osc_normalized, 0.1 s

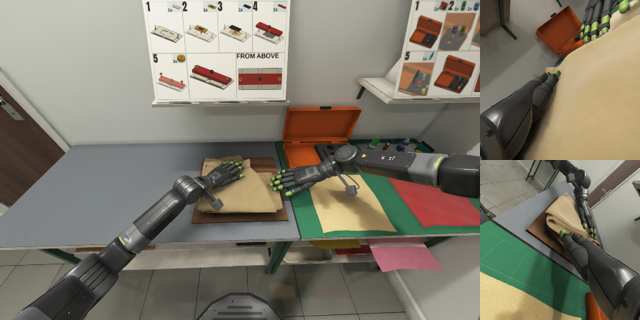R 495 -222 18, 8 12 -99, 2 99 12, 30, tips 55 104 74, 28 143 97, 8 154 101, -18 145 98, -40 123 85. L 542 44 -5, 29 -22 -93, -72 58 -36, 29, tips 55 -104 75, 27 -143 97, 4 -153 102, -18 -145 97, -40 -123 85. Base. Head 0 41. Camera 103 -2 582, 71 0 -70, 0 -100 0

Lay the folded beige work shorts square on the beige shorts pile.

[0.015, 0.005, 0.006, 0.000, 0.000, 0.000, 0.69, 0.000, 0.000, 0.000, 0.000, 0.000, 0.000, -0.012, -0.006, 0.005, 0.000, 0.000, 0.000, 0.000, 0.000, 0.000, 0.000, 0.000, 0.000, 0.000, 0.000, 0.000, 0.69, -0.001, -0.006, 0.001, 0.000, 0.000, 0.000, 0.000, 0.000, 0.000, 0.000, 0.000, 0.000, 0.000, 0.000, 0.000, 0.000, 0.000, 0.000, 0.000, 0.000]
